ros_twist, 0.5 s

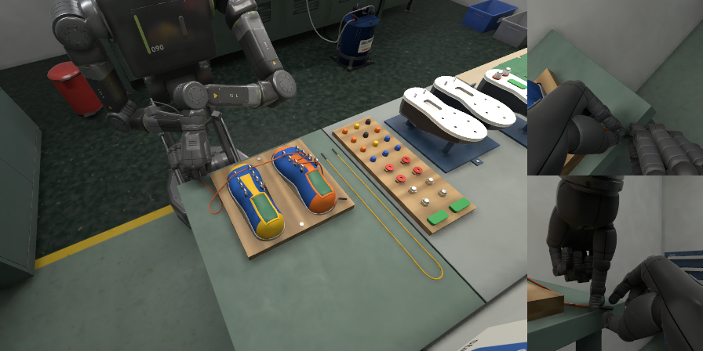R 405 -91 5, 89 -14 -43, 23 -67 70, 4, tips 15 33 124, 16 60 125, 6 44 74, -10 40 66, -21 39 60. L 427 -82 16, -3 -9 -100, -95 32 0, 0, tips 9 -43 125, 18 -47 124, 6 -45 65, -10 -42 59, -22 -41 53. Base. Camera 931 -78 604, -56 23 -80, 43 90 -4

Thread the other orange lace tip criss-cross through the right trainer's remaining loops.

right_twist: {linear: {x: 0.000, y: 0.000, z: 0.000}, angular: {x: 0.00, y: 0.00, z: 0.00}}
right_gripper: {position: 0.001}
right_thumb: {thumb_x: 0.000, thumb_y: 0.004, thumb_z: 0.000}
right_index: {index_x: 0.002, index_y: -0.015, index_z: 0.000}
right_middle: {middle_x: 0.000, middle_y: 0.000, middle_z: 0.000}
right_ring: {ring_x: 0.000, ring_y: 0.000, ring_z: 0.000}
right_little: {little_x: 0.000, little_y: 0.000, little_z: 0.000}
left_twist: {linear: {x: 0.000, y: 0.000, z: 0.000}, angular: {x: 0.00, y: 0.00, z: 0.00}}
left_gripper: {position: 0.000}
left_thumb: {thumb_x: 0.000, thumb_y: 0.000, thumb_z: 0.000}
left_index: {index_x: 0.000, index_y: 0.000, index_z: 0.000}
left_middle: {middle_x: 0.000, middle_y: 0.000, middle_z: 0.000}
left_ring: {ring_x: 0.000, ring_y: 0.000, ring_z: 0.000}
left_little: {little_x: 0.000, little_y: 0.000, little_z: 0.000}
cmd_vel: {linear: {x: 0.000, y: 0.000}, angular: {z: 0.000}}
